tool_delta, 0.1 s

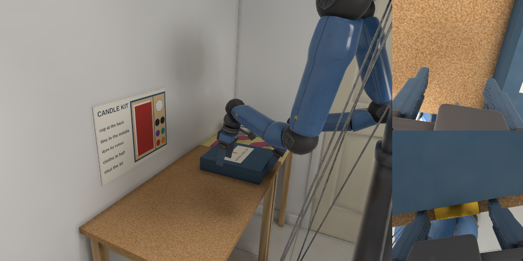R 363 570 1173, -31 93 18, 49 0 87, 82. L 118 483 1040, -15 98 8, 49 0 87, 78. Base. Camera 626, 0 33 94, 100 0 0

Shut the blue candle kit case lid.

R501500497500500500500 L500500500 B500500500
